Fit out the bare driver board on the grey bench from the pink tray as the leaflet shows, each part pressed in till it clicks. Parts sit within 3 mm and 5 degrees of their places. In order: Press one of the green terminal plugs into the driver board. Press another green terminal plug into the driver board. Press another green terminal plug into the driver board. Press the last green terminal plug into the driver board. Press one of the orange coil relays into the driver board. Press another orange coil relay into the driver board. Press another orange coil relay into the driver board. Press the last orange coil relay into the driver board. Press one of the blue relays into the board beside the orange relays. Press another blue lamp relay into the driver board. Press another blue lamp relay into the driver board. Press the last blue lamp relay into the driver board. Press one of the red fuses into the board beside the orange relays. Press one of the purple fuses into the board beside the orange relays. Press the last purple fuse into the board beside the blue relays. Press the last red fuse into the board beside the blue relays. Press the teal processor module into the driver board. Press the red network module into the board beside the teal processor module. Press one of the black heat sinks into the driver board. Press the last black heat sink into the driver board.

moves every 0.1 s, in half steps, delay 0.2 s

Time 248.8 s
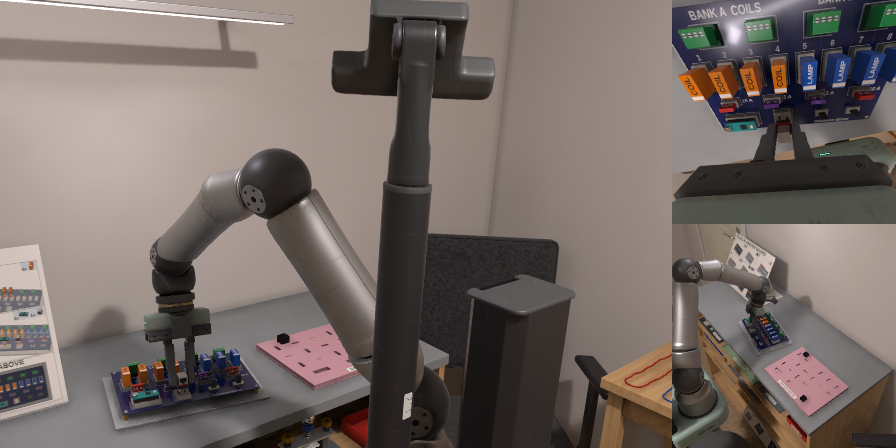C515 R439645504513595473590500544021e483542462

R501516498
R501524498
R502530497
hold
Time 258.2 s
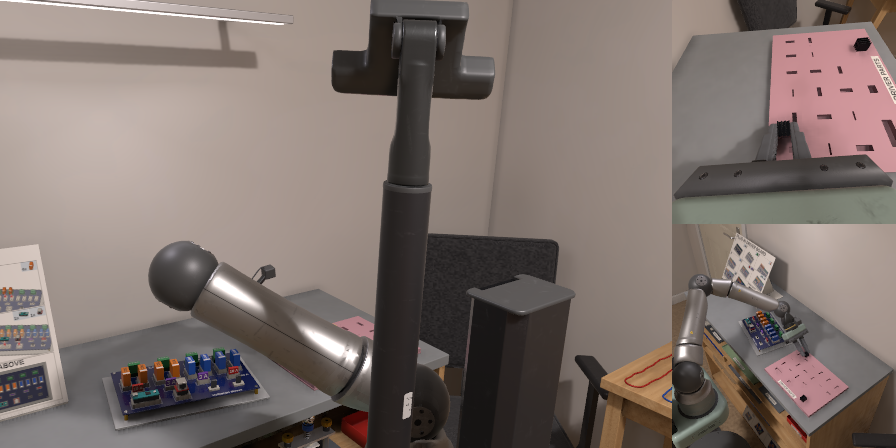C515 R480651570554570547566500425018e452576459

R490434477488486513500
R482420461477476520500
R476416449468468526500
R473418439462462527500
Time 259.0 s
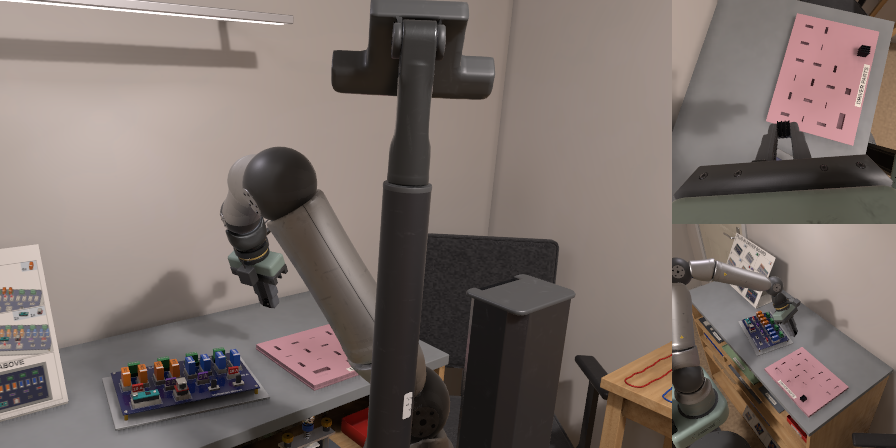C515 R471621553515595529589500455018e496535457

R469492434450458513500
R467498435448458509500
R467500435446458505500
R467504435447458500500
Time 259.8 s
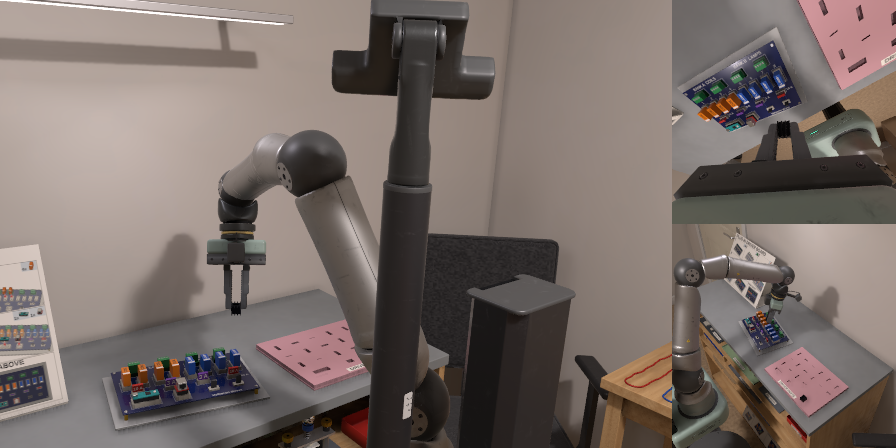C515 R458617524508590458598499518018e489540472

R479580454464470488500
R487580470477482490500
R494570485489492494500
R498546493
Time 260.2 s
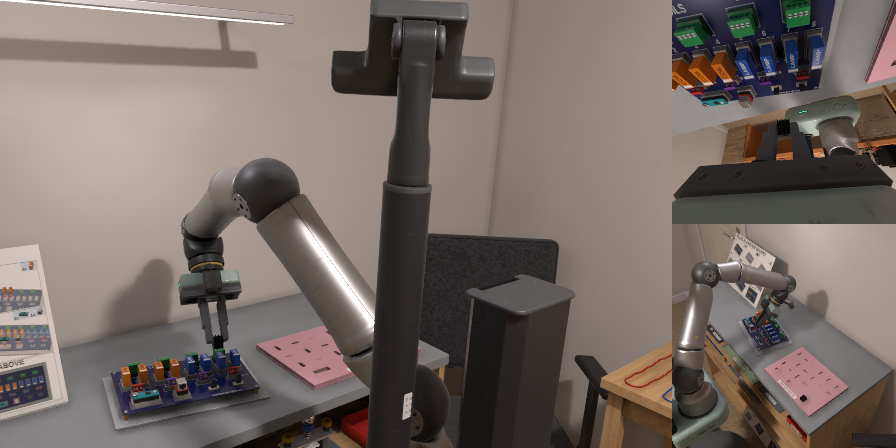C515 R452633513529573438591500542018e474552479

R498522499
R500508500502500501500
R500504500
hold
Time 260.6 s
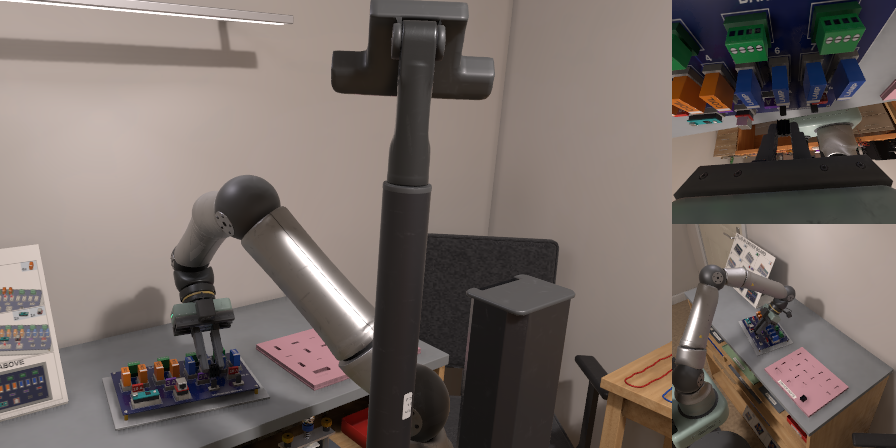C515 R452641511532570436590500544018e471555480

hold
R500502500
hold
hold
hold
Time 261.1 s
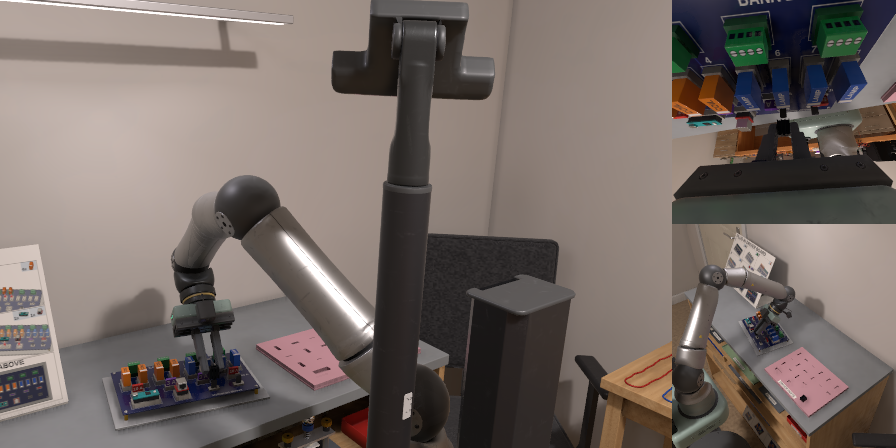C515 R452642511531571437590500544018e471555480

hold
R502502501500498500500e494504495
R500506503
R499508502
R500506500
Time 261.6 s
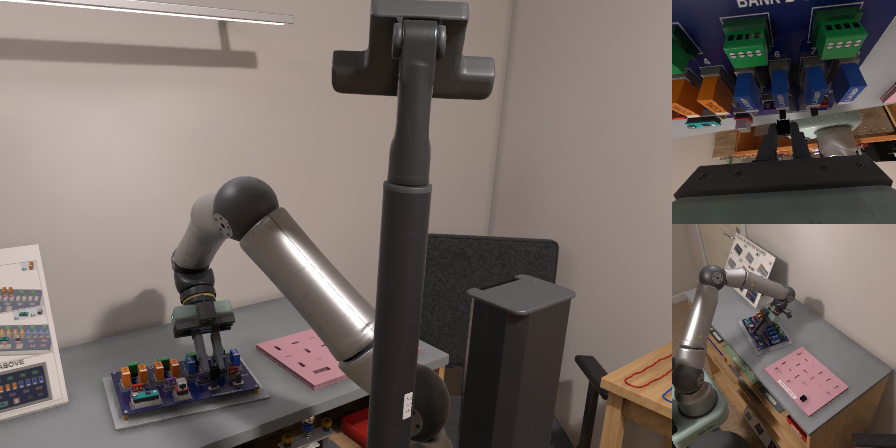C515 R452642512532571437589500545018e470556479

R501506498
R501506498
R501506498
R502506497
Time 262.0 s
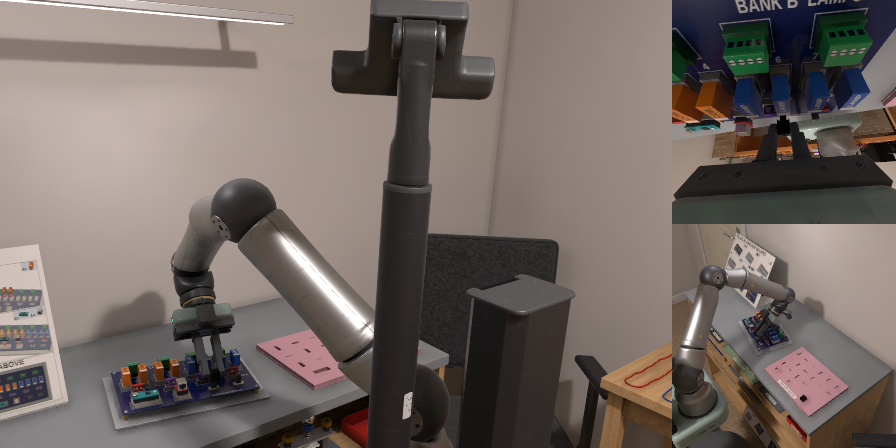C515 R452644512532571437589500545018e470556480

R502506497
R502504497500500500500
hold
hold
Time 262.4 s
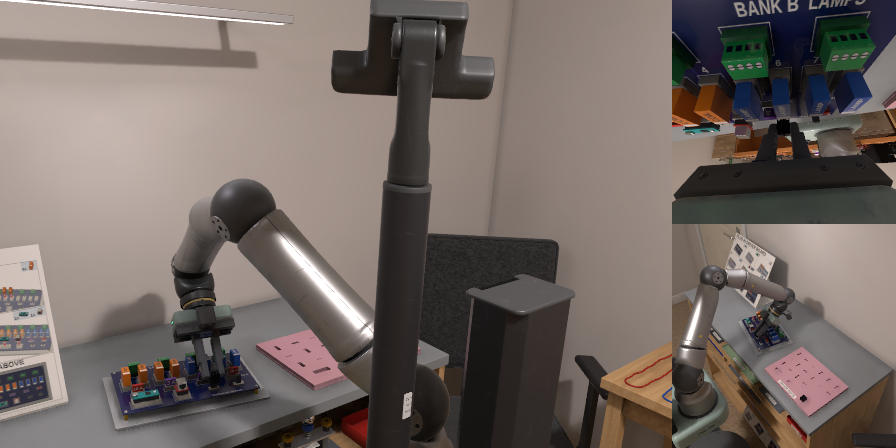C515 R452645512531571437589500545018e470557480

R502506497
R502512497
R502516497
R504516495
R504516495
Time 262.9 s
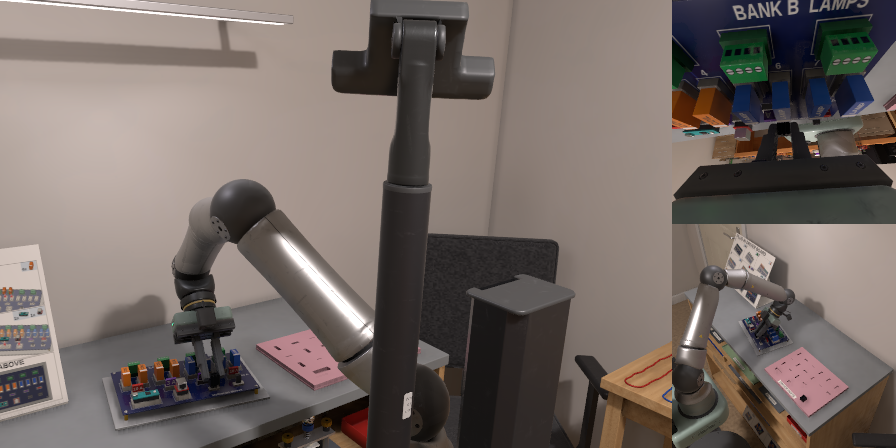C515 R452646512531571437589500545018e469557480

R502520494
R504522495
hold
hold
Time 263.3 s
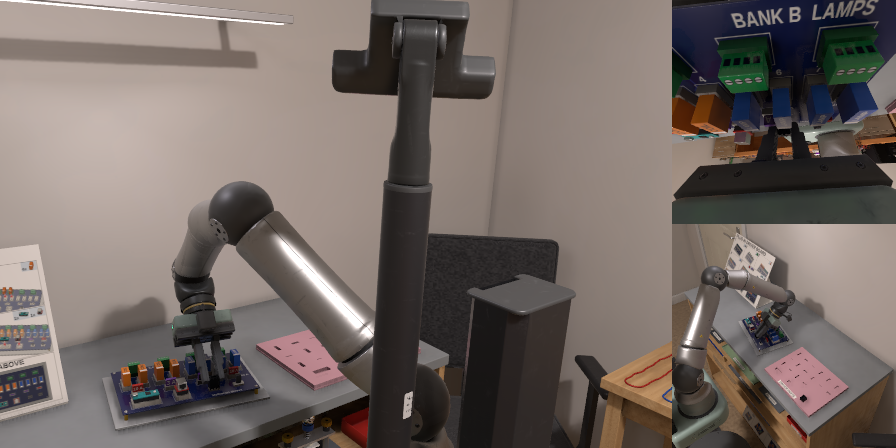C515 R452647512532570436589500545018e468558481

R502512497
R501504498
R500498500
R499494502
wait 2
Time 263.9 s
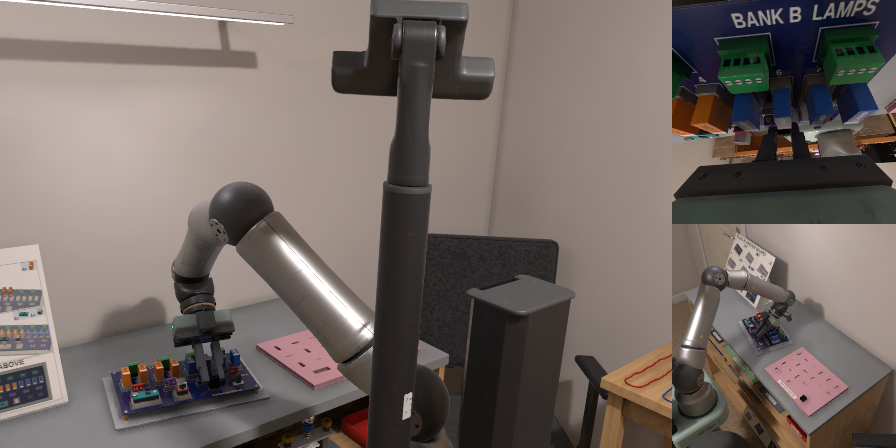C515 R452647512532571437589500545018e469558480

R500494503500500500513
hold
hold
hold
R500490500
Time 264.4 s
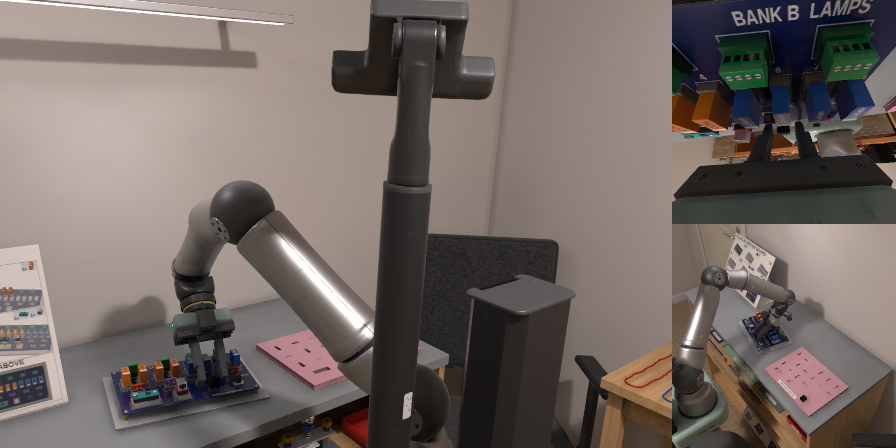C515 R452646512532571437589500545031e469557481

R500470500502500501500
R511456506508498503500
R530452517515496506500
R553464533531496516500e562438464
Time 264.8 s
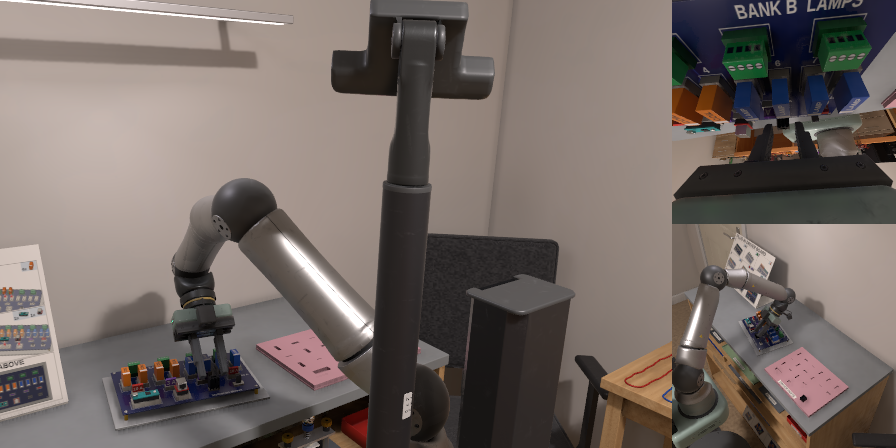C515 R452641512531572438589500545031e472554479

R579484547549494527500e597418448
R598496559560492533500e630412448
R606498565562490534500e653420457
R608500566551490529495e649442475
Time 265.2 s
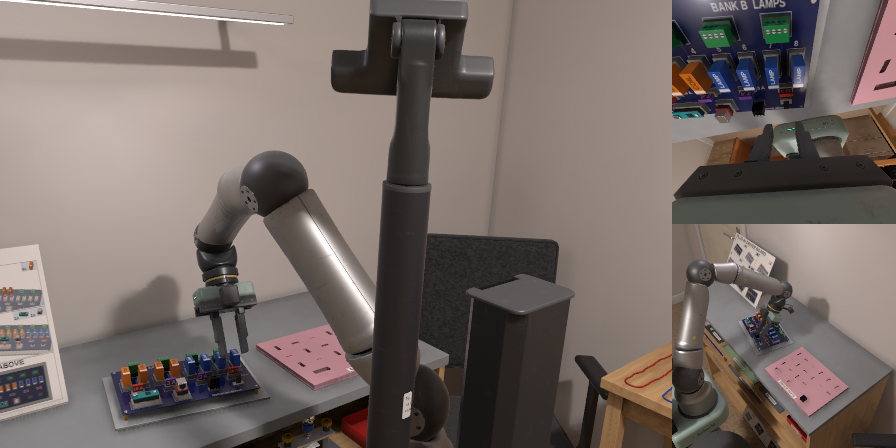C515 R466635520520591463588500548031e493537469

R608500566536490522500e620466493
R607500568524490515500
R609500568516492509500
R609502568517492510500
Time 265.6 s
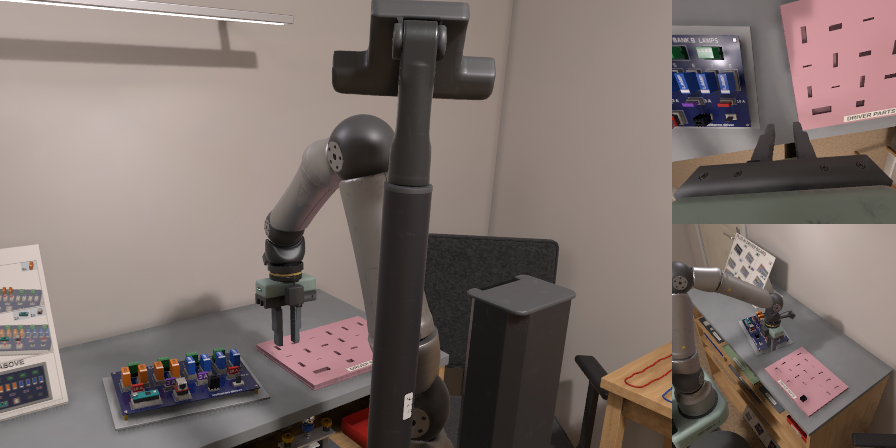C515 R490635535502600496584501555026e520528467

R608500566525490516500
R598500559530492520500
R577502548530494523500
R561500539532496524500
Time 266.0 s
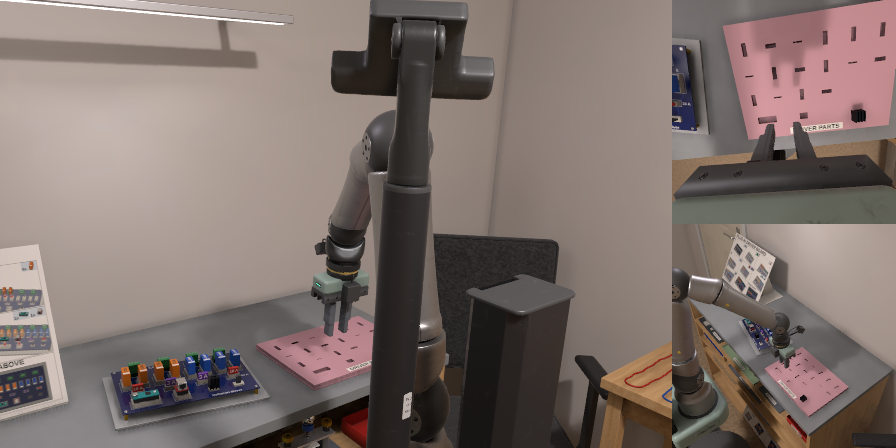C515 R514635550490599511580501561026e530527468

R561500536532496524500
R556504535530496523500
R552510534529496522500
R551512531527496521500
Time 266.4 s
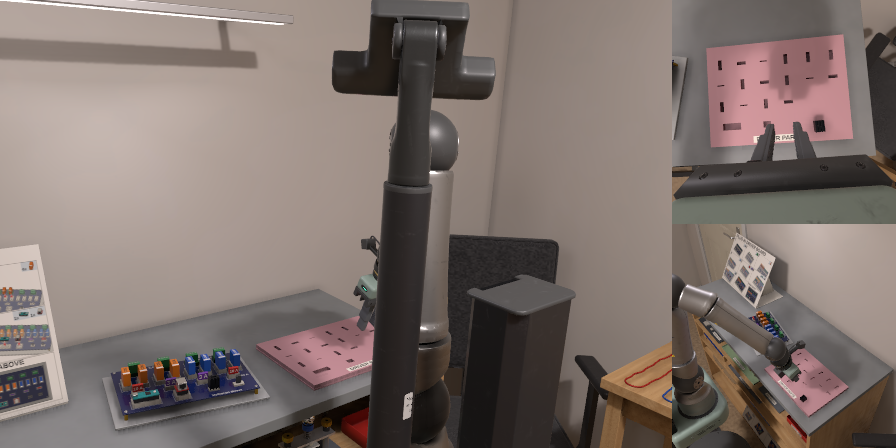C515 R528636558471590533577501563026e532527470

R539526527522496517500
R524540518514498511500
R511538508
R503524502
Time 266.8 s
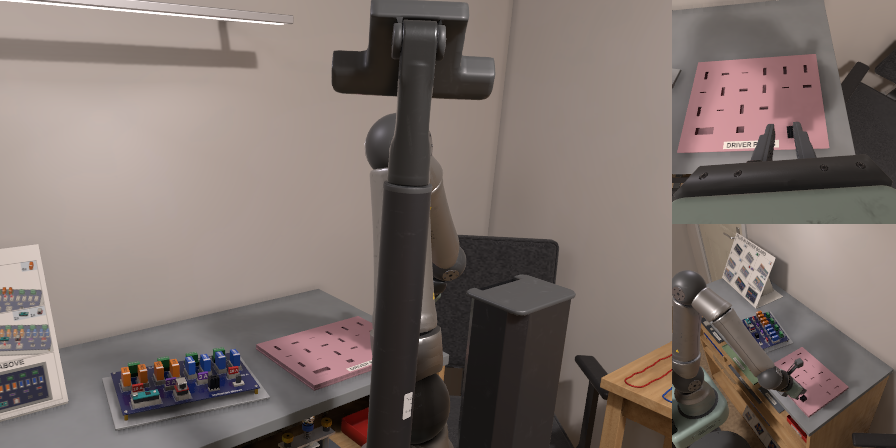C515 R538640564459578547576501565026e524532487

R500512500
hold
R498502499
hold
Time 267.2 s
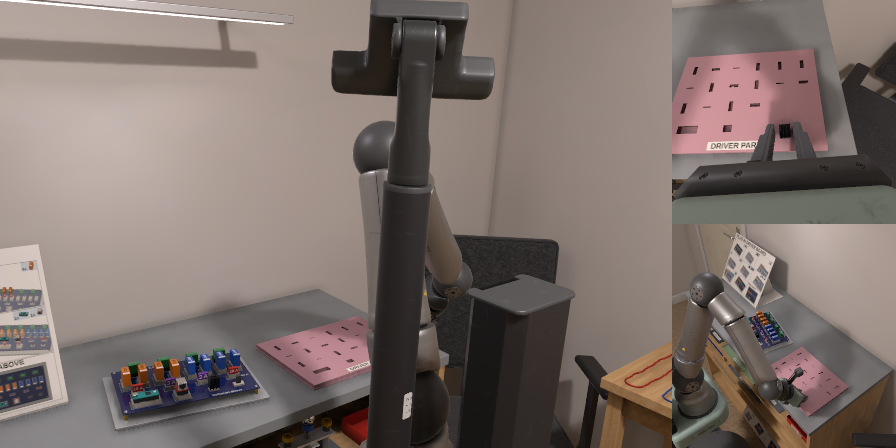C515 R539645565458577548575500566026e523533491

R500500500
hold
hold
R500510503501498498500
R499520504503498500500
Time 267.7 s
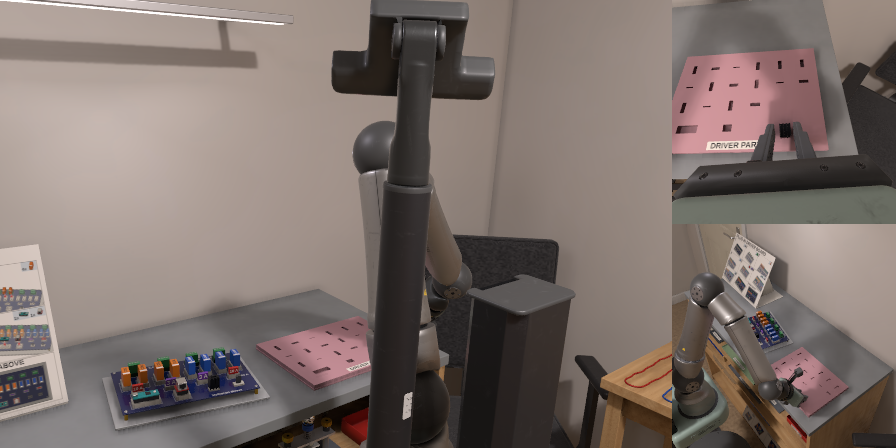C515 R539645565458577548575500566026e523533491

R499522504
R500520500
R500516500
R500510500
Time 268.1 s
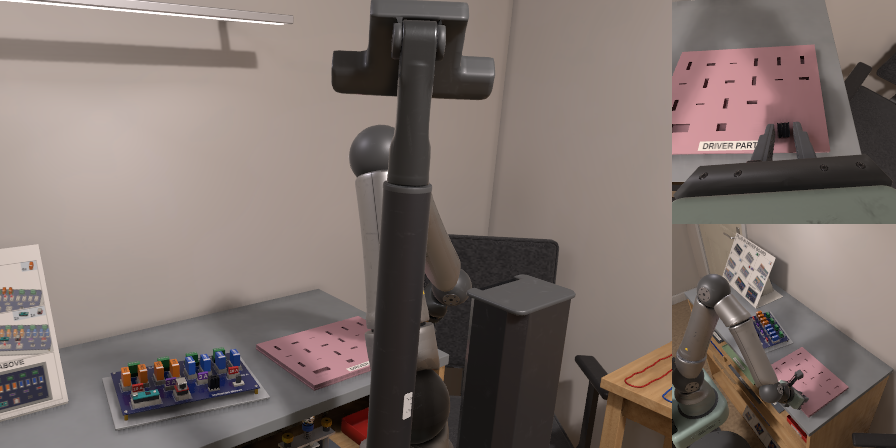C515 R539650566457576549575499566026e521536496

R500506500
hold
hold
R500500500500500500474
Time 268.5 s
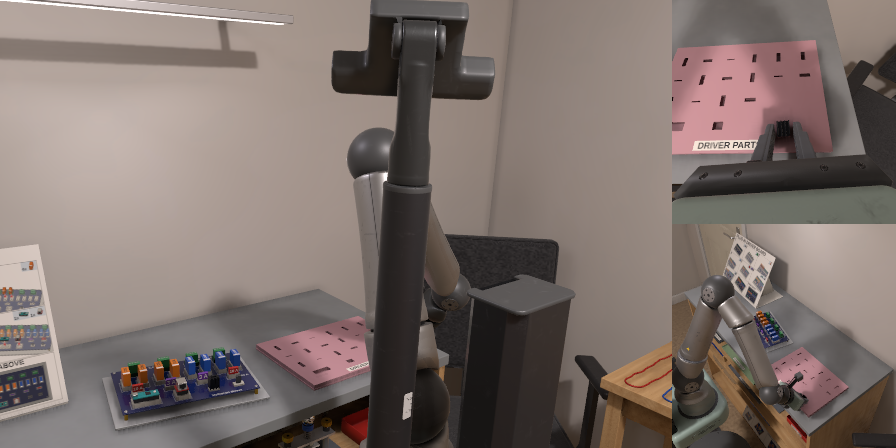C515 R539651566458576549575499566026e521537498

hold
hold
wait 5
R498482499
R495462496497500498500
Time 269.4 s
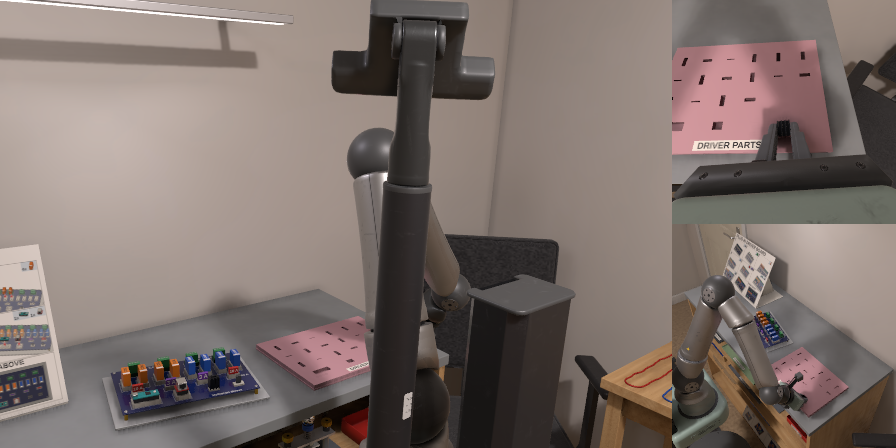C515 R539651566458576549575499566018e521537498

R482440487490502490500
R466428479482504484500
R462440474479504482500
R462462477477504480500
